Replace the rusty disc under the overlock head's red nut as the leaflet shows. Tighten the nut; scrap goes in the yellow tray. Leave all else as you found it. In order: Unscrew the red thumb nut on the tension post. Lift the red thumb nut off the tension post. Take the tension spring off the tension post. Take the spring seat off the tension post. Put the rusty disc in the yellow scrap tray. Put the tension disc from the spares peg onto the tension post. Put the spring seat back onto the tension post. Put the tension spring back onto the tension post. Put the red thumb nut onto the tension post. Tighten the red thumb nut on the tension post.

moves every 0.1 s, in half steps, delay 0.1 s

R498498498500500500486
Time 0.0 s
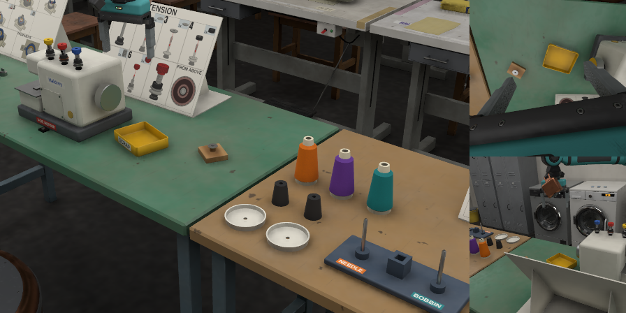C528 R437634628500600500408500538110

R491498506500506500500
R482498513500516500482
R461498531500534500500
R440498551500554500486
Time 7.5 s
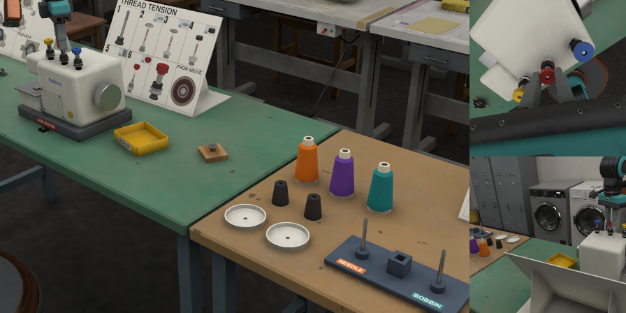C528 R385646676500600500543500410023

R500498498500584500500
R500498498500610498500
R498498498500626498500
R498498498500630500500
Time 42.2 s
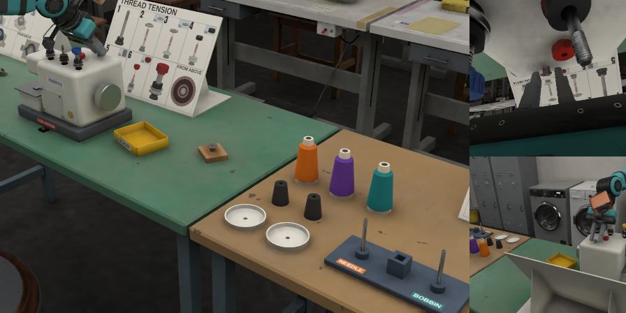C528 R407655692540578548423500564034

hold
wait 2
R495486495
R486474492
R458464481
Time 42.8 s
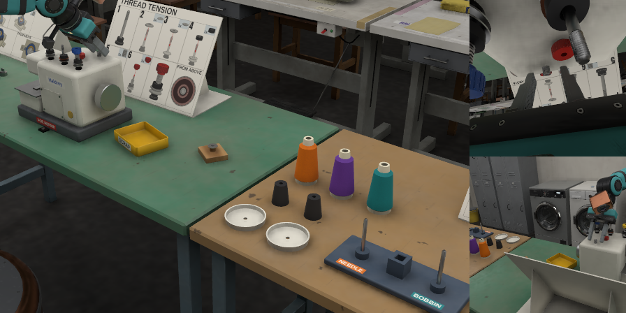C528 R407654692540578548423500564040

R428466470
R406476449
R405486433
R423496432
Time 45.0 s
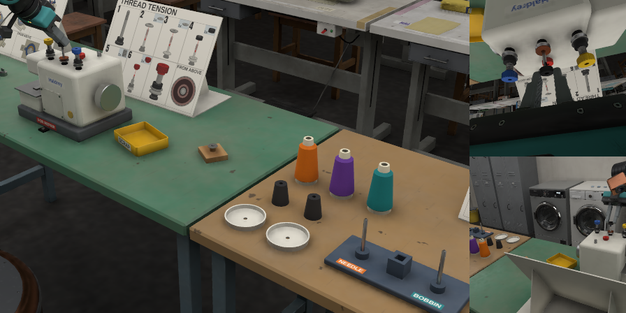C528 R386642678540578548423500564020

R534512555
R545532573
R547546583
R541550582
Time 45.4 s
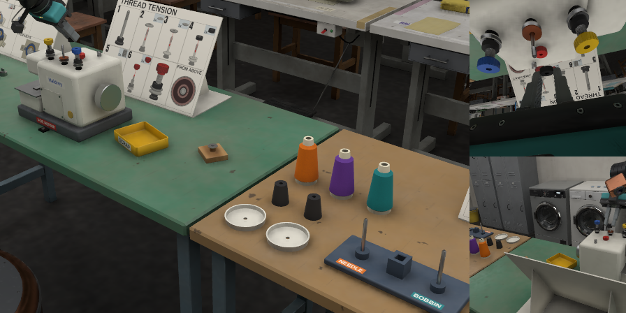C528 R391643686540578548423500564020

R526552567
R514550546
R504540524
R501526508
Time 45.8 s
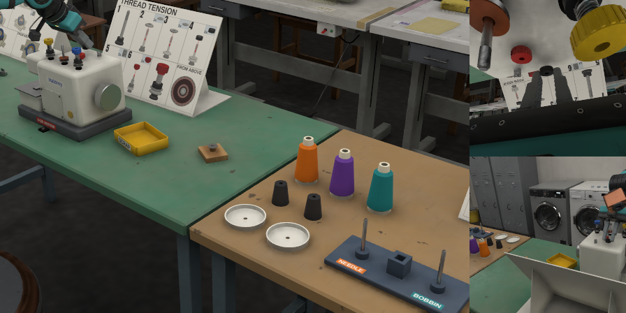C528 R397653700540578548423500564020

hold
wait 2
R498498498
hold
R498498498500500500520
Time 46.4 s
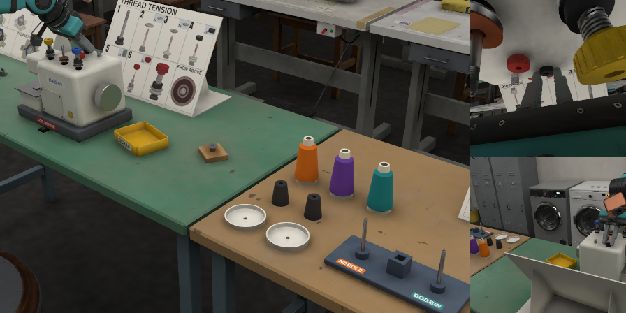C528 R397656700540578548423500564020

hold
hold
hold
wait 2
R499488496
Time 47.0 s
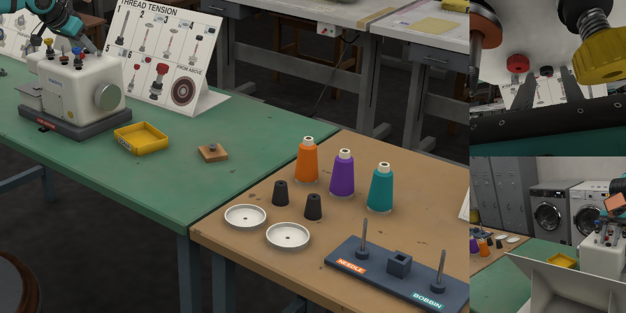C528 R397656700540578548423500564040

R498478490
R500466474
R496462456
R484470434
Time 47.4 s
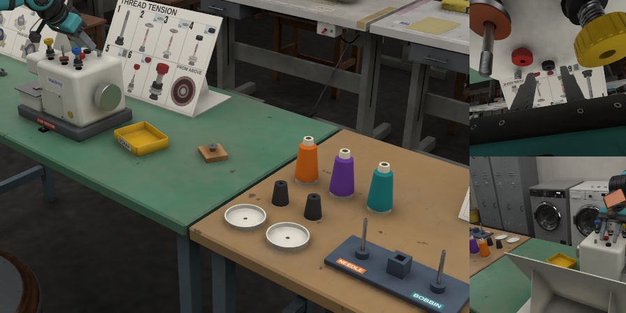C528 R397652698540578548423500563040

R466482421
R451496413
R446502420
R453508437
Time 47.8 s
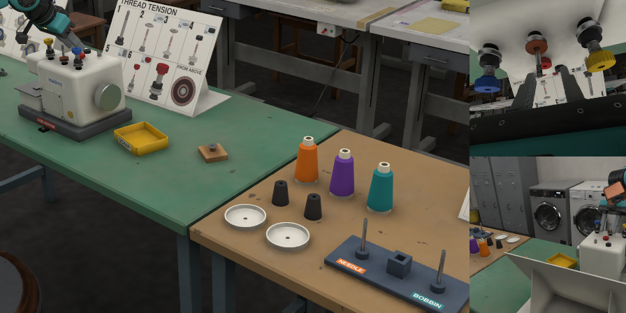C528 R392650686540578548423500563040

R466510457
R484512478
R497514494
R503510504
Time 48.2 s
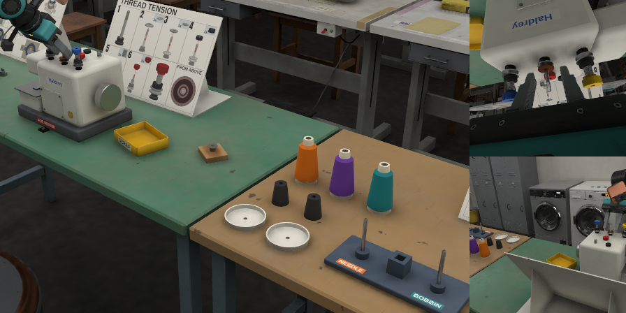C528 R386652677540578548423500564040

hold
hold
R500498498500500500460
hold
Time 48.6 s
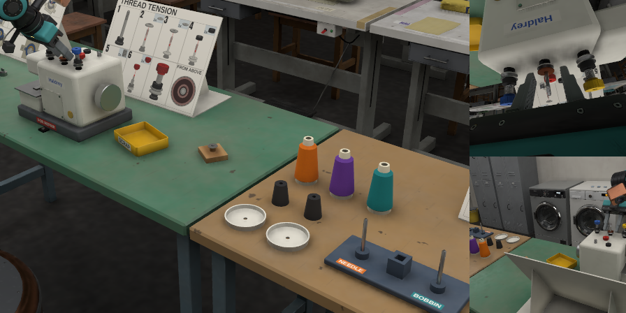C528 R386653678540578548423500564038

hold
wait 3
R500480498
R500458498
R500432498
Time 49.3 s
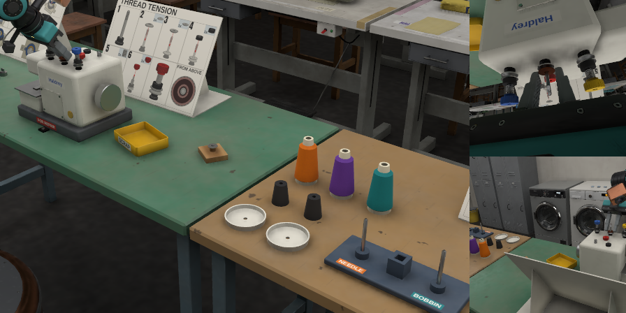C528 R386652678540578548423500564025

R502424500
R513438504500502500500
R530464509500504500500
R561494510500508500500
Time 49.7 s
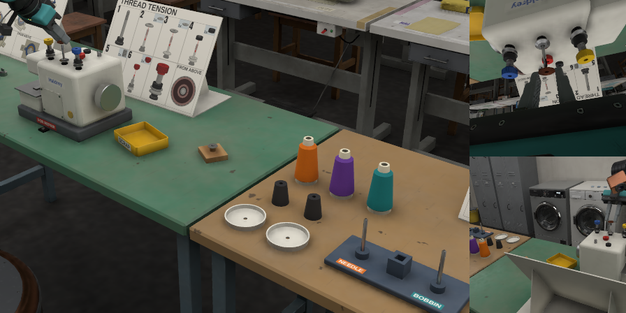C528 R386640678540578548423500564025

R588508505502510498500
R612520493502514498500
R620524479502514498500
R619530463500516498500
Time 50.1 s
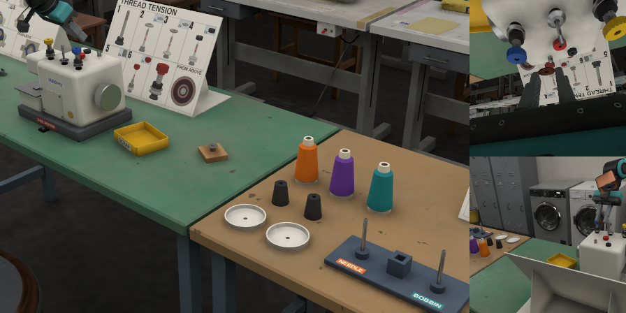C528 R400641679543578546426500568025

R615534450500516498500
R607542437500516498500
R598550430502516498500
R584562425500516498500
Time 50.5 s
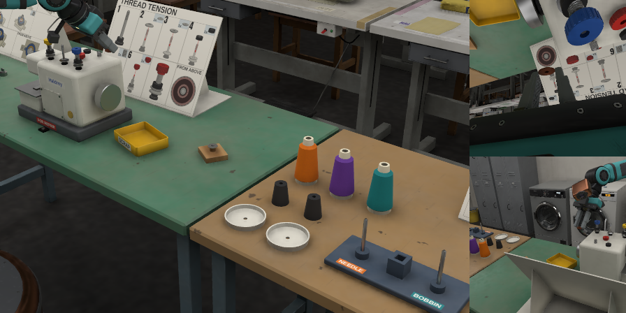C528 R421647672547578542433500574025

R574572424500516498500
R556588427500516498500
R544602436500516498500
R524614451500516498500
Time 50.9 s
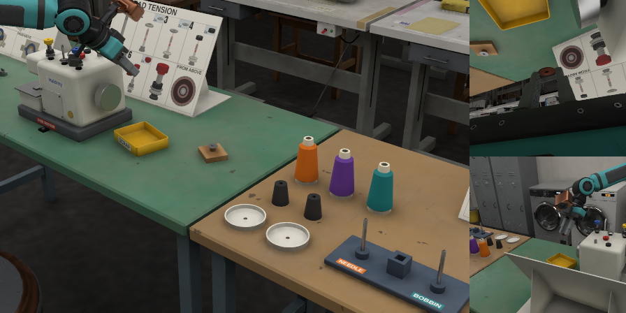C528 R434657661550577539439500579025

R513618467500516498500
R503618481500516498500
R500608490500514498500
R497582494500510498500
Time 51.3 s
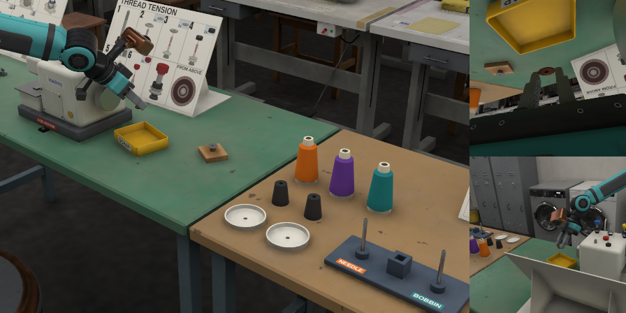C528 R439680653555577533448500586025

R497554496500506500500
R498526498
hold
hold
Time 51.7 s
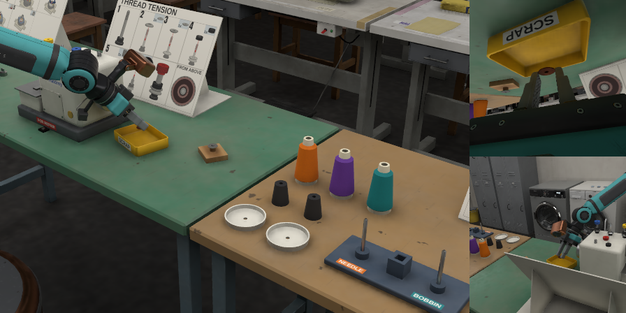C528 R439693652557576531453500588025

hold
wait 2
R498506498
R498518498
R496536499
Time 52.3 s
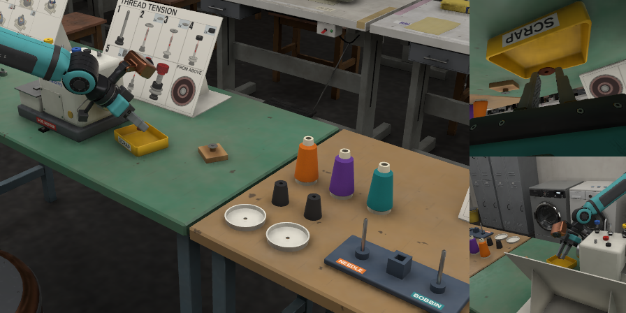C528 R439694652557576531453500588025

R496544501
R496540501
R498528500
R498514498
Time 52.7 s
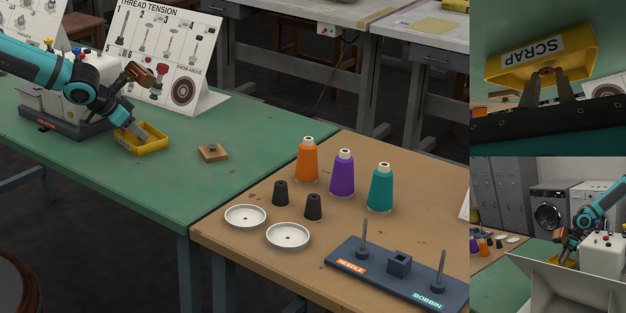C528 R439701652557576531453500588025

hold
hold
hold
R498496498500500500515
hold
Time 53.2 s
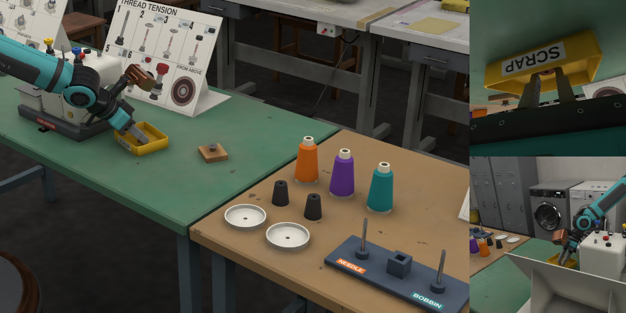C528 R439702652557576531453500588025

hold
hold
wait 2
R500486498
R504472497500502498500
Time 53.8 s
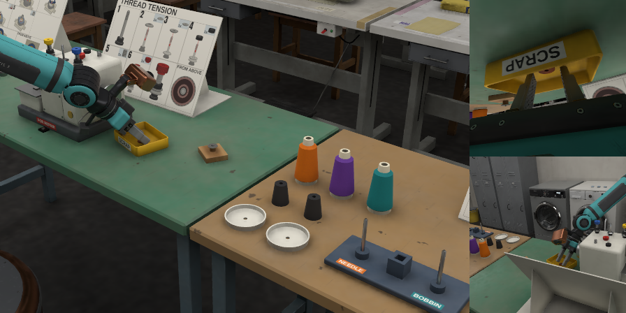C528 R439702652557577530453500588040

R521452492500508498500
R544440484502514498500
R574438473502518498500
R595446461502522498500
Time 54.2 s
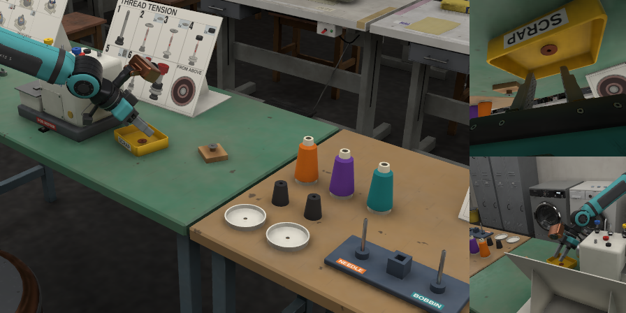C528 R444694650559576528457500590040

R607458451500522498500
R612470446500524498500
R612482444499522496500
R612492444501524496500
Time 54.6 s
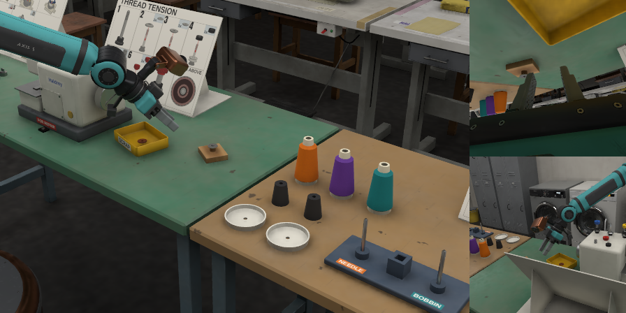C528 R463687642562576520470500595040

R605506449501522496500
R594516457499520496500
R566522472499514496500
R538522485499510496500
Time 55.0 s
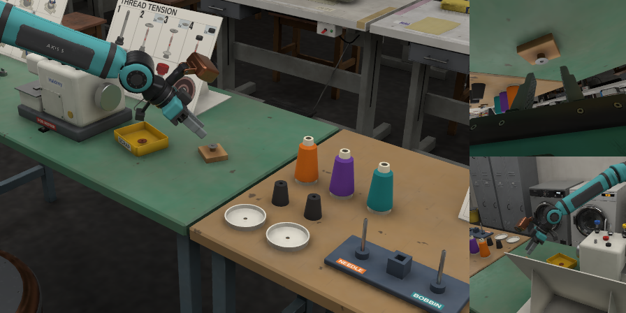C528 R482689634566574512482500598040

R513512496
R504506499
hold
hold
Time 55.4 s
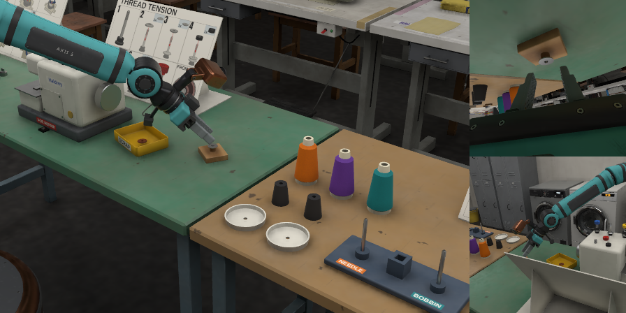C528 R485692633567574510485500599040

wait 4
R496496499
hold
hold
R498496500
hold
hold
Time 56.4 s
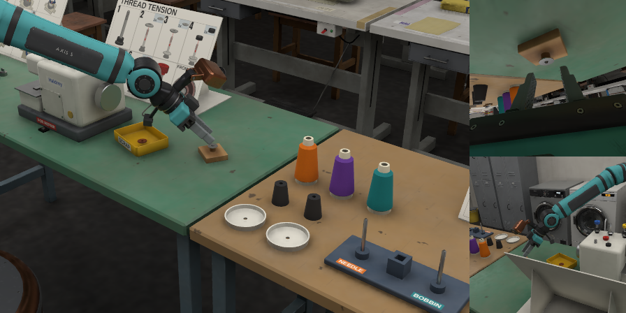C528 R485692633567574510485500599040

R502508500
R508518501
R513528502
R513526502
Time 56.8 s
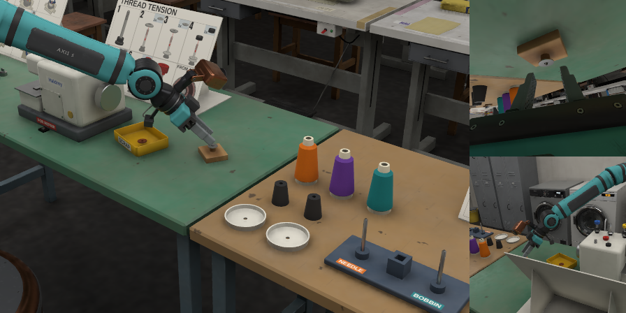C528 R486693633567574510485500599040

R506516501
hold
hold
R498496498500500500460
